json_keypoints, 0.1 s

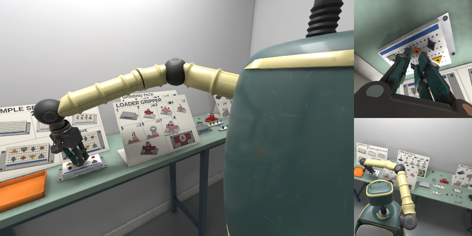R 658 409 938, 22 -23 -95, 72 70 0, 17. Base. Camera -61 415 1276, 78 -55 -28, -58 -81 -2
{"arm": {"points": [631.0, 437.2, 1051.3, 644.3, 396.0, 937.9, 671.2, 422.0, 937.7]}, "base": [0.0, 0.0, 0.000]}

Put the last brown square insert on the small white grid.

{"arm": {"points": [610.5, 431.6, 1080.5, 615.2, 382.8, 966.9, 658.7, 424.8, 966.8]}}
